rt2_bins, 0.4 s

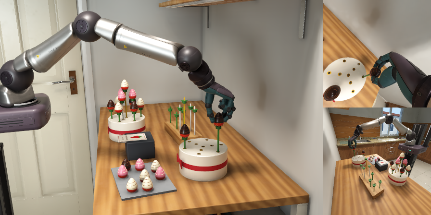R 719 -310 215, 0 0 -100, 99 13 0, 26, tips 15 26 124, 24 66 125, 6 67 125, -10 43 56, -22 41 51. Base. Camera 289 -1302 550, 22 94 -26, 97 -24 -3

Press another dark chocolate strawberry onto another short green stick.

0 128 128 99 128 128 128 225 128 128 128 128 128 128 128 128 128 128 128 128 128 128 128 128 128 128
